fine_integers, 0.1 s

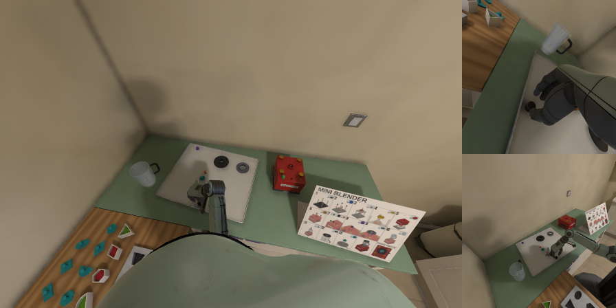R 510 -53 57, 0 0 -100, 85 52 0, 32, tips 19 30 148, 31 82 150, 8 81 150, -14 48 80. Base. Head -29 49. Camera 98 -37 893, 57 -31 -76, -48 -88 0
51049,-5296,5684,15324,27393,16,3243,1925,3026,14847,3090,8209,15029,768,8148,15012,-1359,4822,7970,0,0,0,-4991,8607

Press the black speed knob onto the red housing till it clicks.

51004,-5385,4976,15346,27380,29,3260,1947,3107,14831,3090,8223,15031,766,8153,15009,-1356,4804,7966,3,0,-2,-4989,8607
